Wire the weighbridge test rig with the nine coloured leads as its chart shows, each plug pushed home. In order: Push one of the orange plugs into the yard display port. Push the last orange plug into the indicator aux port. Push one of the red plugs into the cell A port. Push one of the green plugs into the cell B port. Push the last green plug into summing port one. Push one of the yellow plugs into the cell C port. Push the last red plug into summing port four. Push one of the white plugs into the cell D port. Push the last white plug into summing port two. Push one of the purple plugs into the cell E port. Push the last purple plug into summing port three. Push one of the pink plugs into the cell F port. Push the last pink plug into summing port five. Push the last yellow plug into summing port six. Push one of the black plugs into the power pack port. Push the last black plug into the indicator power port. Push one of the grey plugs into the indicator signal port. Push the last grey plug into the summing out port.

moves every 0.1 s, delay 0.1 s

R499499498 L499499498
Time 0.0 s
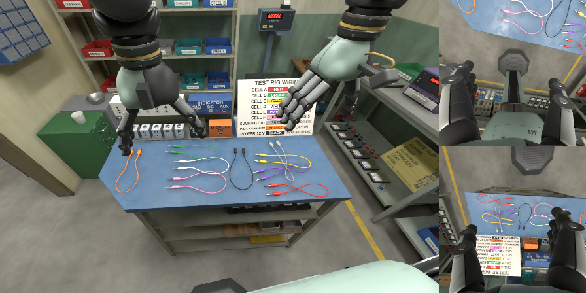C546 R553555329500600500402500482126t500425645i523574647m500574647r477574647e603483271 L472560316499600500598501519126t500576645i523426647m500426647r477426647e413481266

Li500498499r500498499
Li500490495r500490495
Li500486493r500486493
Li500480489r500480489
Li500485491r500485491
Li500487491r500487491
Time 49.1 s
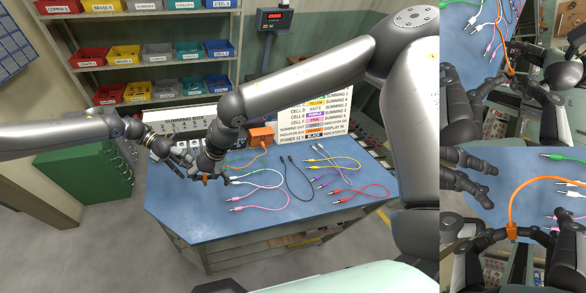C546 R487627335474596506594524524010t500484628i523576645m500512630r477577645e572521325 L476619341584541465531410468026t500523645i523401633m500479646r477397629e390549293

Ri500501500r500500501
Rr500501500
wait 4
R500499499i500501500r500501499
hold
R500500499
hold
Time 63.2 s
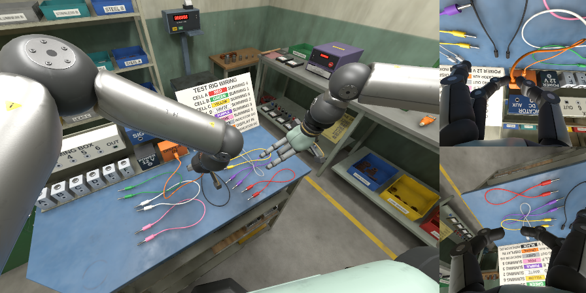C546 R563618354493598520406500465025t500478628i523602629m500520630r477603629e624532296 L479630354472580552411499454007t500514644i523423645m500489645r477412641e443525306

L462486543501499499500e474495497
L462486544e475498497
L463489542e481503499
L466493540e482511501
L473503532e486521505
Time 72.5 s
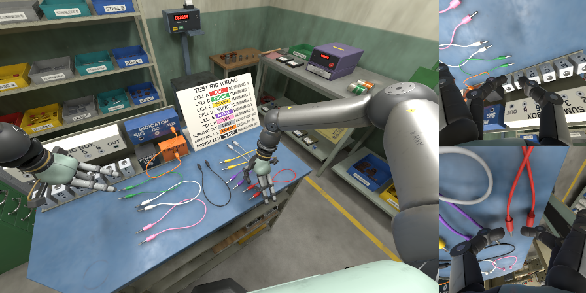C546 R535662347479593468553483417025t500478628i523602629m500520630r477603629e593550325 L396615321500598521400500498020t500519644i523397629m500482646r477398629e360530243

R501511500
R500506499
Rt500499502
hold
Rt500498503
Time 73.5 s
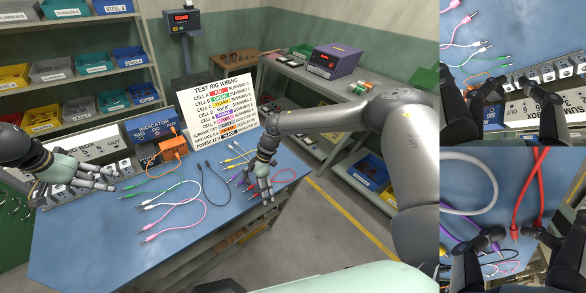C546 R535665349478593471552486416021t500481627i523602629m500519630r477603629e593553326 L396615321500598521400500498020t500519644i523397629m500482646r477398629e360530244

Rt500503501m500496500
Rt500503501m500496500
Rm500496500
Rt500503501m500496501
Rt500503501m500496501
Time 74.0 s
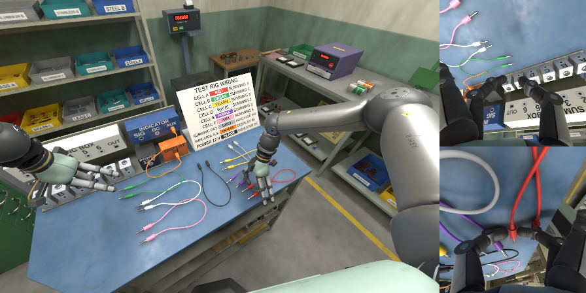C546 R535665349478593470552486416012t500484628i523602629m500513630r477603629e593552326 L396615321500598521400500498020t500519644i523397629m500482646r477398629e360530244

Rt500503501m500501501
Rt500503498i500499501m500494497r500498501
Rt500509494i500496504m500484490r500494505
Rt500515490i500494505m500475482r500494505
R502502496i500493506r500494505
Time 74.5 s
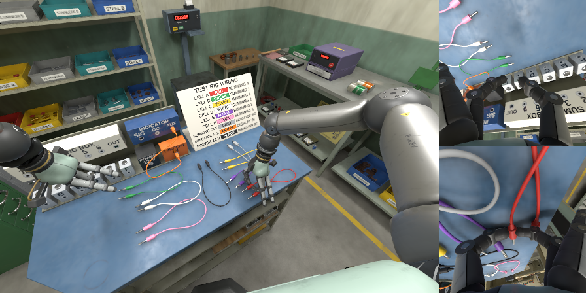C546 R535665349478593470552485416008t500486628i523601631m500512629r477599632e592552326 L396615321500598521400500498020t500519644i523397629m500482646r477398629e360530244

R501495496500502499500i500493506m500475483r500494505
R498486496501504499500t500516490i500495504r500493505
R493473497502508499500t500515491i500495503m500477485r500493504
R487463496502513498500t500512493i500495503m500482489r500493504
R481456494503519496500t500508495m500487493r500493504
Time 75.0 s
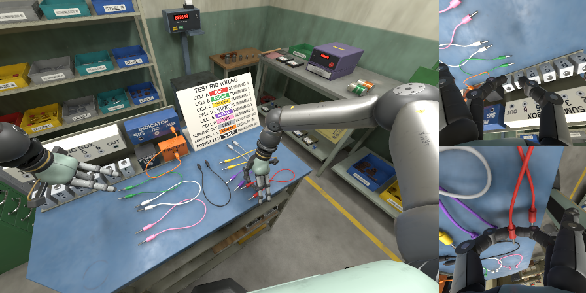C546 R533657347478594474544485411008t500486629i523589640m500511630r477589639e595550324 L396615321500598520400500498020t500519644i523397629m500482646r477398629e360530243

R476451493504524496500t500510494m500485491r500493504
R473448493505527497500t500511493i500504497m500483489r500493504
R472448493505528498500t500513492m500480487r500493503
R472448493504528499500t500515490m500478484
R471448493504528500500t500516489m500476482e492477500
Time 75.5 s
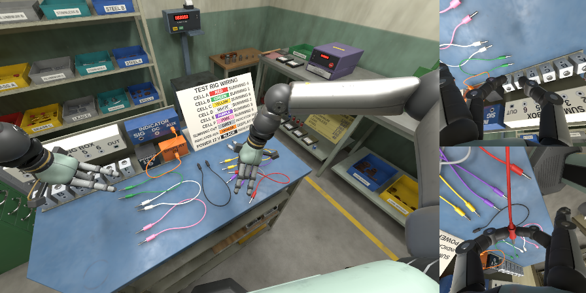C546 R518630345474596493498493400008t500486629i523583644m500511631r477579644e601540320 L396615321500598521400500498020t500519644i523397629m500482646r477398629e360530244

R471447493504529502500t500517488m500474480r500499501e489474500
R471448493503529503500
R472449493503528504500
R472449493504528506500
R472448493504528507500e478468498 L501499499
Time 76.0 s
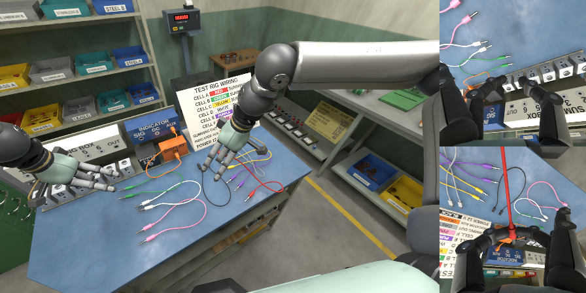C546 R502602342472595515447498415008t500486629i523583644m500511631r477578645e595527320 L396615321500598521400500498020t500519644i523397629m500482646r477398629e360530244

R472448493503528508500e475458492
R472448493503527509500e474456488
R472449493503526510500e474456483
R473451493502525512500e474463483
R475454494502524512500e476464480
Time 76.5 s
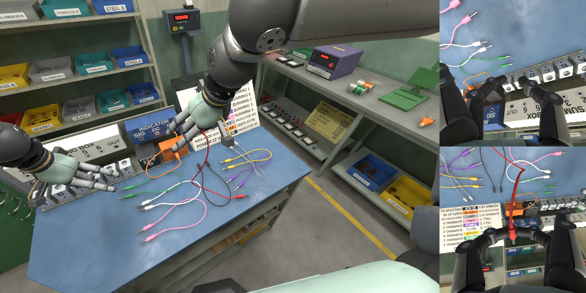C546 R486573340469588537413490452008t500486629i523583644m500511631r477578645e582505314 L396615321500598521400500498020t500519644i523397629m500482646r477398629e360530244

R479461495502520511500e479469480
R484469496502515509500e484479485
R493483497501508505500
Rt500515490m500477483r500499500
Rt500512493i500504497m500482488r500497501
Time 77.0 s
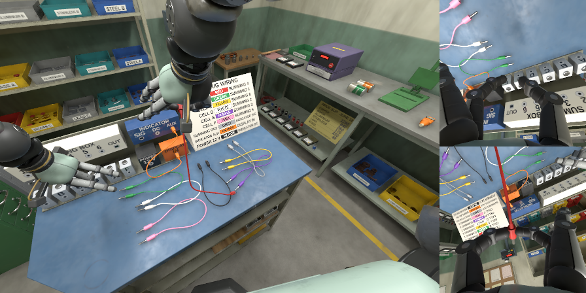C546 R477557338468582548406477477008t500486629i523583644m500511631r477578645e573491306 L396615321500598521400500498020t500519644i523397629m500482646r477398629e360530244

R502500500t500508495m500487492
Ri500505497r500499500
Rr500501500
hold
hold
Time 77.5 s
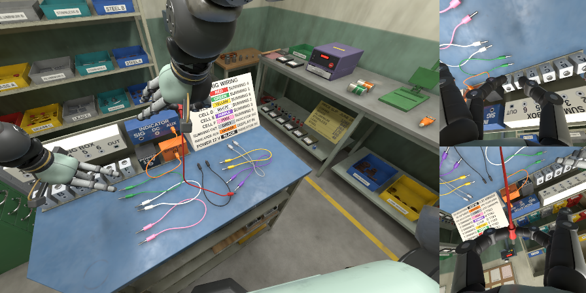C546 R477557338468582548406477476008t500486629i523585643m500511631r477576646e573491306 L396615321500598521400500498020t500519644i523397629m500482646r477398629e360530244

R503500499
hold
hold
hold
B499504503
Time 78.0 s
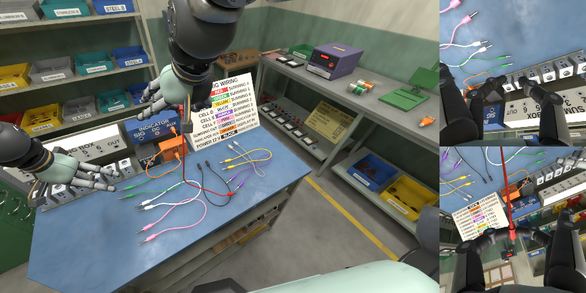C546 R477557338468582548406477476008t500486629i523586642m500511631r477577646e573491306 L396615321500598521400500498020t500519644i523397629m500482646r477398629e360530244

Ri500503498r500501499 B495515509
B490529517
B486541523
B484549528
B482553531
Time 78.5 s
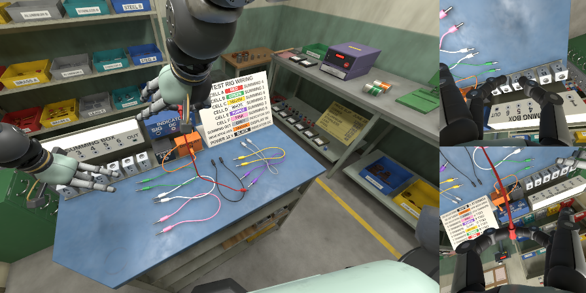C546 R476557338467582547406476476008t500486629i523586642m500511631r477577645e575491305 L395615320499598520400500498020t500519644i523397629m500482646r477398629e361530245

B483552531
B485547528
B487539523
B491526515
B496513508
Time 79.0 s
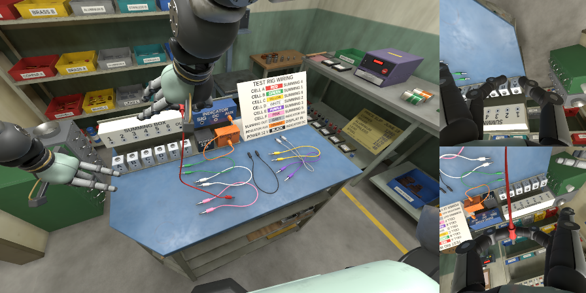C546 R478557339468582548406477477008t500486629i523586642m500511631r477578645e578491307 L397615322500598521400501498020t500519644i523397629m500482646r477398629e364530247

B499507505
B499514508
B497528515
B496539521
B494548526
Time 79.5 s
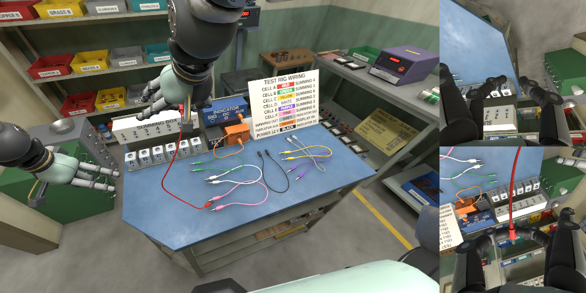C547 R476558338467582547406476477008t500486629i523586642m500511631r477578645e572491304 L395614321499598520400499498020t500519644i523397629m500482646r477398629e359529244

R492498495 B494553529
B494554529
B494549526
B495541523
B496531518
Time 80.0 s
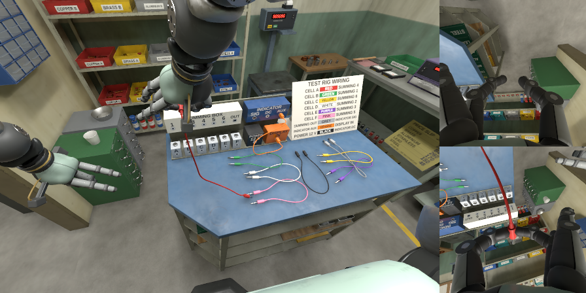C546 R478557338468582548406477476008t500486629i523586642m500511631r477578645e578491306 L397615321500598521400501498020t500519644i523397629m500482646r477398629e364530246

B498519511
hold
hold
hold
hold
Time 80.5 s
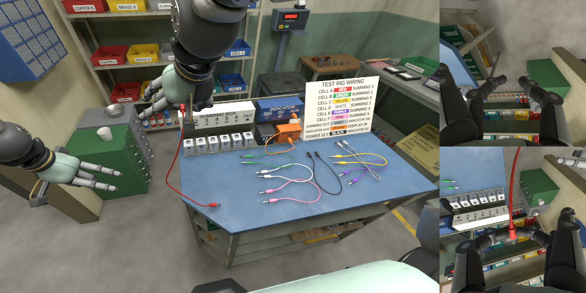C546 R478557339468582548406477477008t500486629i523586642m500511631r477578645e574491306 L397615322500598521400500498020t500519644i523397629m500482646r477398629e361529245

hold
hold
hold
hold
hold
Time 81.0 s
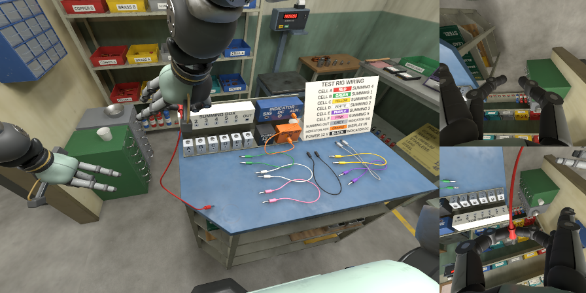C546 R477557338468582548406477476008t500486629i523586642m500511631r477578645e574491306 L396615321500598521400500498020t500519644i523397629m500482646r477398629e361530244

hold
L501499499
hold
R499506501
R499520507499500499500
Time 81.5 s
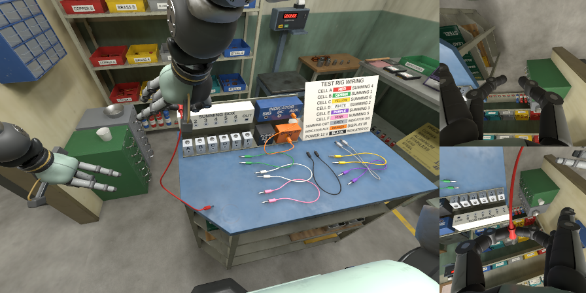C546 R477558338468582548406477476008t500486629i523587642m500511631r477578645e573491306 L396615321500598521400500498020t500519644i523397629m500482646r477398629e360530244

R498535513497500498500
R497546517497501498500
R496551518497501498500e484523521
R495553518496500498500t500510494m500484490e483525520
R495555518496500497500t500512493m500482488e482528521
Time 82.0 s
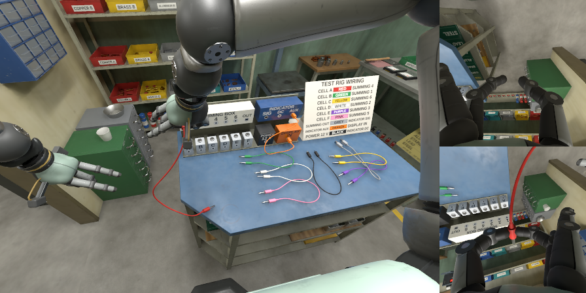C546 R475580347472586543404479479008t500486629i523587642m500511631r477578645e567500315 L396615321500598520400500498020t500519644i523397629m500482646r477398629e360530244

R496556519497501497500t500513492m500479486e481531521
R496556520497501498500t500515490m500477483e480533519
R495555520497501498500t500516489m500475481
R495556520497501498500t500517488m500474480
R495556520496500498500
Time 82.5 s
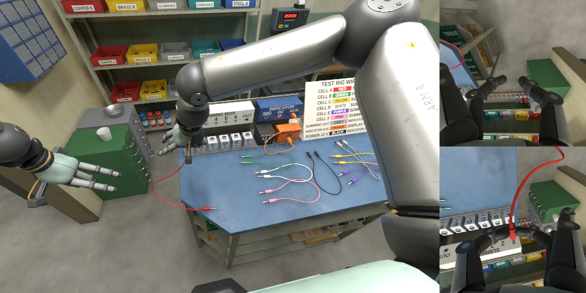C546 R472612358478590538403484482008t500486629i523587642m500511631r477578645e557516325 L396615321500598521400500498020t500519644i523397629m500482646r477398629e360530244

R495554519496500498500e479535510
R495552519497501498500e477533507
R495548518498501498500e478533505
R496542517499500499500
R498537515
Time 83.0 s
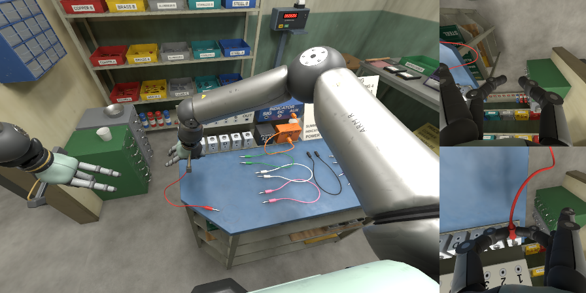C546 R469641369483593532402488484008t500486629i523587642m500511631r477578645e545535330 L396615321500598521400500498020t500519644i523397629m500482646r477398629e360530244

R499530514500500500500
R499526512
R499520510
R499514507t500516489m500476482
R500506502t500513492i500501499m500480487r500498501
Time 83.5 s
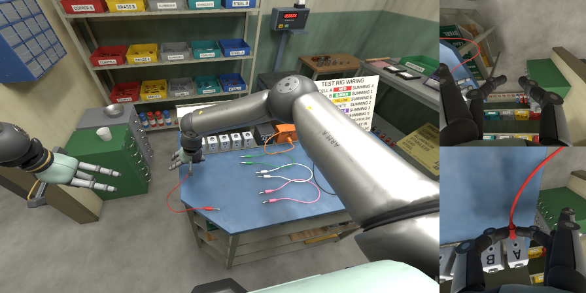C546 R468657376483593531402488483008t500486629i523587642m500511631r477578645e539549331 L396615321500598521400500498020t500519644i523397629m500482646r477398629e360530243

Rt500509494i500500499m500485491r500496502
R502499499t500508495i500501499m500487492r500498501
Ri500503498
Ri500505497r500502499
hold
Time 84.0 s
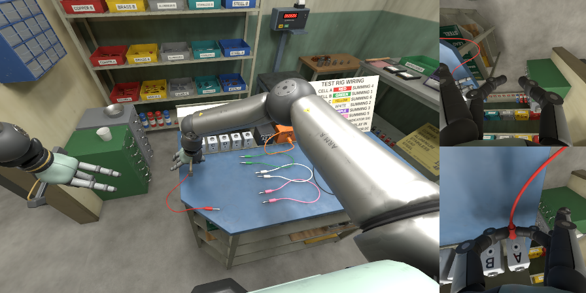C546 R468658377483593532402488483008t500486629i523583644m500511631r477575646e539550331 L396615321500598521400500498020t500519644i523397629m500482646r477398629e360530244

hold
hold
R499498504499500500500
R496497509497499500500
R496497510
